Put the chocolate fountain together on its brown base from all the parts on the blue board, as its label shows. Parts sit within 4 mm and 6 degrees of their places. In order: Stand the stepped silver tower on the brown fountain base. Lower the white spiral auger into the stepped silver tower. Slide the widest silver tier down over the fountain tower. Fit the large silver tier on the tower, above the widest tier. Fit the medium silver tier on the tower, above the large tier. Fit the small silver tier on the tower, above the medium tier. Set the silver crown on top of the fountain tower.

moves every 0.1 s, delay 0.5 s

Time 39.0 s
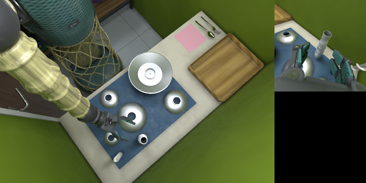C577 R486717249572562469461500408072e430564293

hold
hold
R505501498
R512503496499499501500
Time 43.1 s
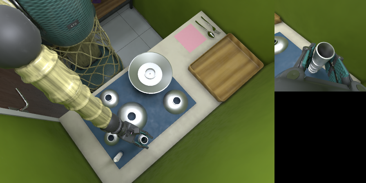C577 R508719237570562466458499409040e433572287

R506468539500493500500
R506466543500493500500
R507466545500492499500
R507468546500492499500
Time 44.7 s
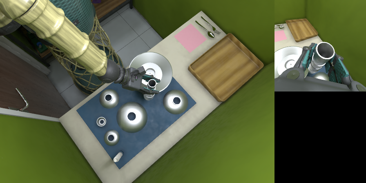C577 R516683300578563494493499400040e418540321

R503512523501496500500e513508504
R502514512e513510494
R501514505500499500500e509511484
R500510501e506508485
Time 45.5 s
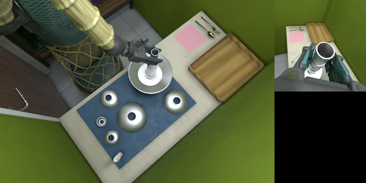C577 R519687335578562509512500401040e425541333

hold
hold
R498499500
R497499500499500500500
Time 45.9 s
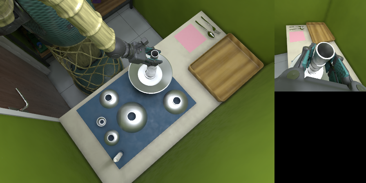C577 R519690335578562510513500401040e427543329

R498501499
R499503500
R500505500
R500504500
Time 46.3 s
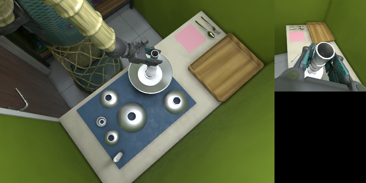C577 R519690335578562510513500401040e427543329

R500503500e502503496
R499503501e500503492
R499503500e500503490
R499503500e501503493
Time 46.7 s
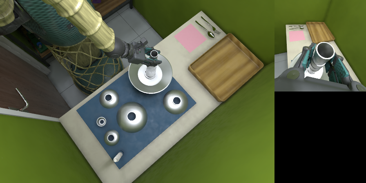C577 R519691335578562510513499401040e428543330

R500504500
R500505501
R500505501
R500505500
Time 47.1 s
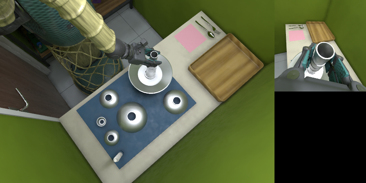C577 R519693335578562509513499401040e429545328

R499505500e503505493
R499505500e502505491
R500503500e501504493
R500501500
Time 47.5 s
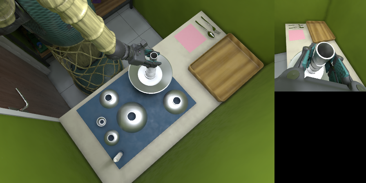C577 R519695335578562510513499401040e431546327

hold
hold
hold
R500500500500500500533
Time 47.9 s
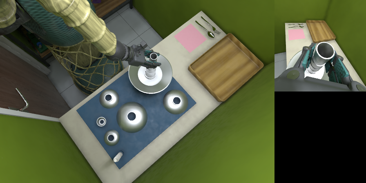C577 R519698335578562510513499401040e433548325

hold
hold
hold
hold
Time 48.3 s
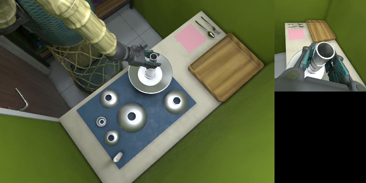C577 R519698335578562510513499401040e433549324

hold
R498498500
R493495500
R485490498
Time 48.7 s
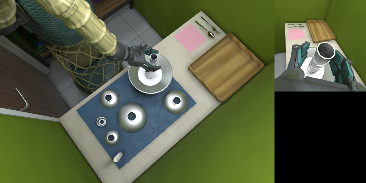C577 R519698335578562510513499401073e433549324

R476484497
R470483491500501501500
R466488480500503501500
R466494469500506501473e472491482
R469500459500508501500e476496477
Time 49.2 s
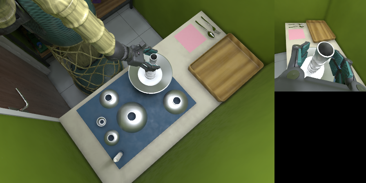C577 R517697334578562510513499401073e431548324

R473504452500509501500e485498485
R476505448500510501500e493499494
R481504448500510501500e494501491
R483504447500511500500e491503484
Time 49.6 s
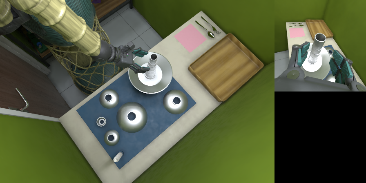C577 R503691328578563507510499400073e420541321

R483505445500511500500e490505481
R482505445500512500500e490505481
R482505446499512500500e491505481
R482505448499512500500
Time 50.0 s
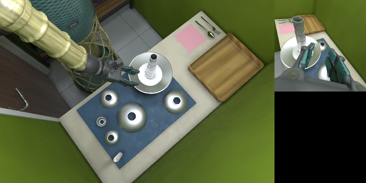C577 R492692307577564497496499400046e413540314

R481506448500512501500e499505490
R480506446500512501500e507505497
R480506447499512500500
R480505448499512500500
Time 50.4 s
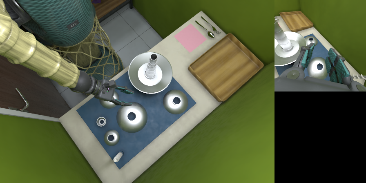C577 R485694283576563485480500402046e407542304

R479505448499512500500
R480506448499511500500
R481505451499511500500
R484504458499510500500
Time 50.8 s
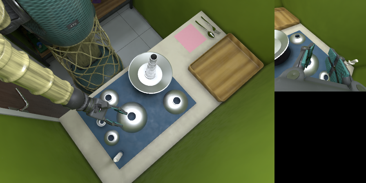C577 R476697257571564471462500408046e405545297

R488503467499508500500e509507497
R492502477500506500500e515505503
R495501485500504500500e511503503
R497501493
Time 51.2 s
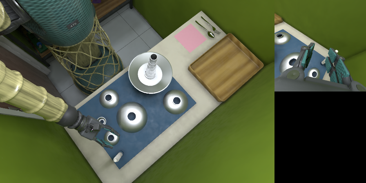C577 R468699237567563460449500414046e403548291

R499500497
hold
hold
hold
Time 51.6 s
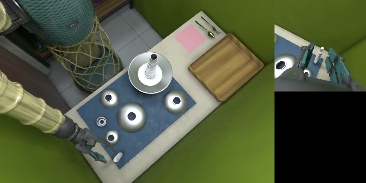C577 R463701223562563453440500420046e406552288

R500500500
hold
R503502498
R508503495
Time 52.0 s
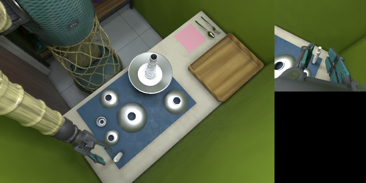C577 R463701222562563453440500420046e406552288

R514506491
R517509488500501500483
R517510487
R516508488499500500500
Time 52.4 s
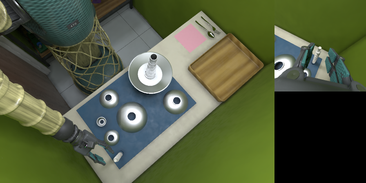C577 R463701222562563453440500420046e406552288

R511506491
R507504494
R504502497
R503501498
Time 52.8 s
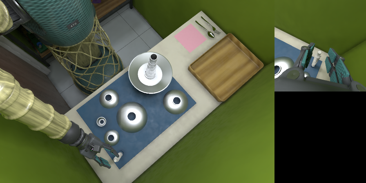C577 R469704218561563453439500421040e410555286

hold
hold
R500500501500500500471
hold
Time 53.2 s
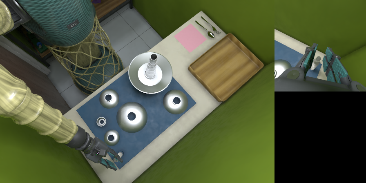C577 R474707214562563452439499421029e414560284

hold
hold
R500499500
R500495500
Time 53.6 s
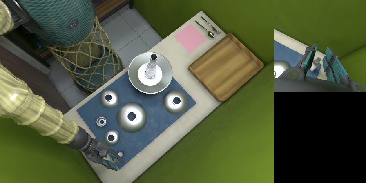C577 R474707214562563452439499421029e414560283

R500490500
R500484501
R500479501
R501480501
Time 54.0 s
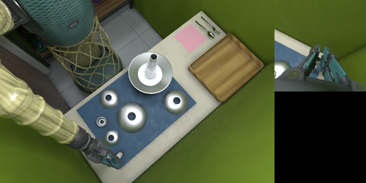C577 R474707214562563452439499420013e414560283

R500486501
R500492500
hold
hold
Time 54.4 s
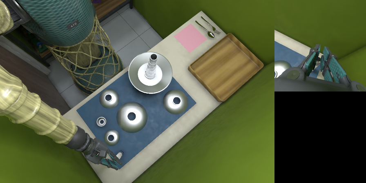C577 R474701214562563452439499421013e411556286

R504495504500499500500
R507490510500498500500
R512483517500496500500e489488508
R516477523500494500500e485485511
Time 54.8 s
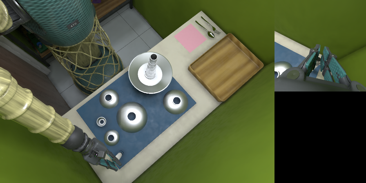C577 R474697214562563452439499421013e409553288

R520471529500492500500
R523467533500491500500
R526465536500491500500
R525465537501491500500
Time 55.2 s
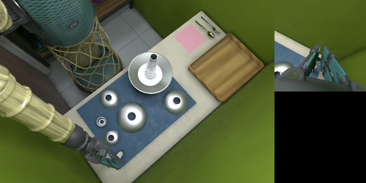C577 R476694217562563454441499419013e408552289

R524465537501491500500
R523465537500491499500
R523465539500491499500e474487511
R523466540500491500500e473489508
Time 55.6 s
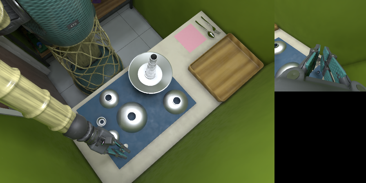C577 R485681230567563461450499413013e402544297

R522467540500492500500e475490507
R521468540501492499500e477492506
R521468542501492499500e478493505
R520468542500492500500e479495503
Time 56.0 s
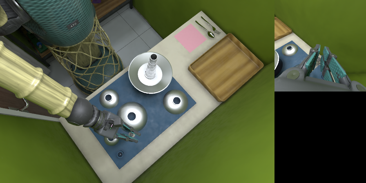C577 R496665248572563471463499407013e390535306

R520467542500492500500e480496502
R520468542500492499500e481498499
R518469542501493499500e483499496
R518469543501493500500
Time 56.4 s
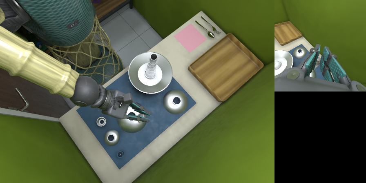C577 R505651266575563480474499403013e381530310

R516469544500492500500
R515470545500492500500
R512470546500492499500
R509470546501492499500e487504488
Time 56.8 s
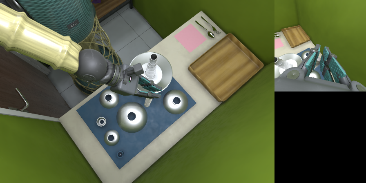C577 R512638283577563487483499401013e375529312

R504472548501492500500e486506483
R501474547500492500500e488507483
R498478544500492500500e490505489
R497484540501493500500e493502494
